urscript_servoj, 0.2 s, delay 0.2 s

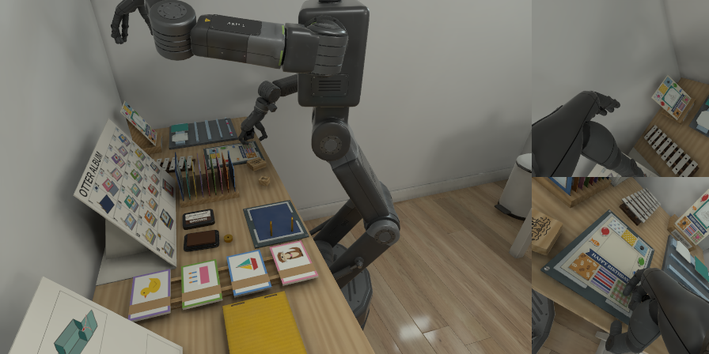R joints -10 48 -32 129 18 -64 30, 266 -202 815, -12 -5 -99, 92 37 -13, 27, tips 16 18 107, 16 77 109, 6 43 74, -10 40 65, -21 39 59. L joints 99 11 -66 75 60 -95 55, 562 -7 1268, 1 -5 -100, -100 6 -1, 96, tips 15 12 123, 21 -106 124, 4 -106 125, -13 -107 122, -28 -104 102. Torso joints 385. Base. Camera 31 986 1419, 14 -83 -54, -99 -13 -5
servoj([-0.1673, 0.8460, -0.5628, 2.2522, 0.3154, -1.1149, 0.5161]) # right
rq_move(182) # right
set_thumb([0.016, 0.018, 0.107]) # right
set_index([0.016, 0.077, 0.109]) # right
set_middle([0.006, 0.043, 0.074]) # right
set_ring([-0.010, 0.040, 0.065]) # right
set_little([-0.021, 0.039, 0.059]) # right
servoj([1.7225, 0.1857, -1.1480, 1.3092, 1.0471, -1.6511, 0.9646]) # left
rq_move(0) # left
set_thumb([0.015, 0.012, 0.123]) # left
set_index([0.021, -0.106, 0.124]) # left
set_middle([0.004, -0.106, 0.125]) # left
set_ring([-0.013, -0.107, 0.122]) # left
set_little([-0.028, -0.104, 0.102]) # left
set_torso([0.385])
set_base([0.000, 0.000, 0.0000])

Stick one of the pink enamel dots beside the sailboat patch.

servoj([-0.1524, 0.8612, -0.5511, 2.2762, 0.3446, -1.1431, 0.5172]) # right
rq_move(188) # right
set_thumb([0.016, 0.021, 0.107]) # right
set_index([0.016, 0.076, 0.108]) # right
set_middle([0.006, 0.044, 0.074]) # right
set_little([-0.022, 0.040, 0.059]) # right
set_base([0.000, 0.000, -0.0003])
